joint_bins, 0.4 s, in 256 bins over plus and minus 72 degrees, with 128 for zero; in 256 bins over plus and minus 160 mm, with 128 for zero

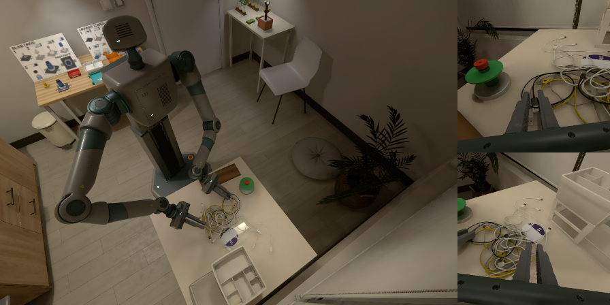R joints 79 55 -126 111 -6 -32 -83, 631 -269 133, 67 32 -67, 43 -90 0, 11. L joints 23 3 -71 82 -36 -81 -92, 601 -23 20, 83 19 -53, 23 -97 0, 19. Torso joints 823. Base. Camera 956 -408 1290, -37 42 -83, 77 64 -2

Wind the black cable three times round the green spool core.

128 128 128 128 128 128 128 22 128 128 128 128 128 128 128 0 128 128 128 128
